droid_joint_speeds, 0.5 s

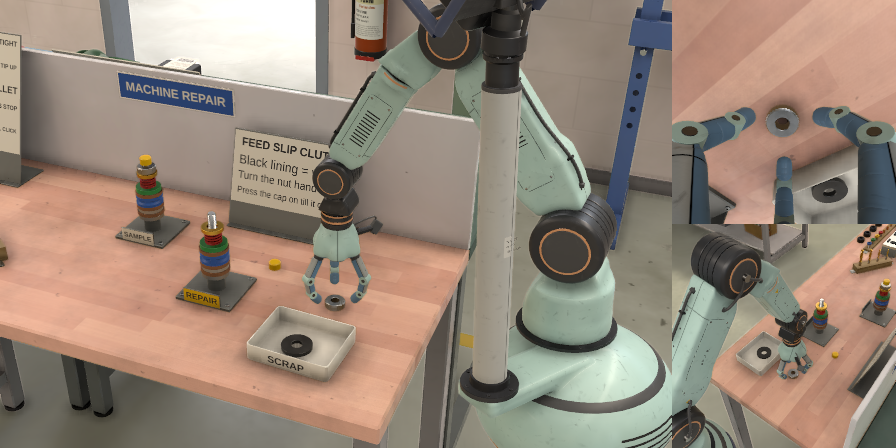R joints -32 26 121 -6 28 -114, 346 225 39, 0 1 -100, -88 48 0, 65, tips 0 -40 146, 35 20 147, -35 21 146. Torso joints 308. Base. Camera -838 962 1000, 73 -46 -50, -52 -85 1

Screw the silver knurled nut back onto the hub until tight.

[0.01, 0.10, -0.01, -0.02, -0.10, 0.01, 0.63, 0.000, 0.018, 0.000, -0.014, -0.009, 0.000, 0.013, -0.008, 0.000, 0.000, 0.000, 0.000, 0.000]
